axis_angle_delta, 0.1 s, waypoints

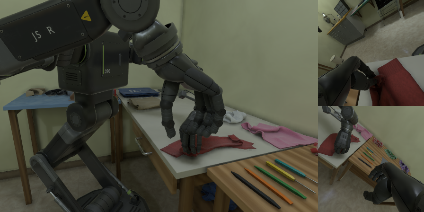R 488 -357 1013, 0 0 -100, 70 71 0, 40, tips 15 20 124, 21 74 125, 4 74 126, -13 75 122, -28 77 109. L 448 -97 832, 1 0 -100, 30 95 0, 0, tips 17 -38 125, 22 -50 125, 7 -50 126, -12 -47 122, -27 -49 109. Base. Camera 553 -667 1139, -34 90 -26, 93 36 4

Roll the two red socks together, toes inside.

right position: 0.0 0.0 0.0; rotation: -0.69 -0.37 -0.62 0.4; gripper: 4.0; thumb: 0.0 0.0 0.1; index: 0.0 0.1 0.0; middle: 0.1 0.1 0.0; ring: 0.0 0.0 0.0; little: 0.0 0.0 0.0
left position: 0.0 0.0 0.0; rotation: 0.27 0.31 0.91 0.9; thumb: -0.1 0.0 -0.3; index: 0.0 -1.2 0.1; middle: -0.3 -1.2 -0.1; ring: -0.1 -1.8 0.1; little: -0.3 -1.7 0.2
base: 0.0 0.0 -0.1
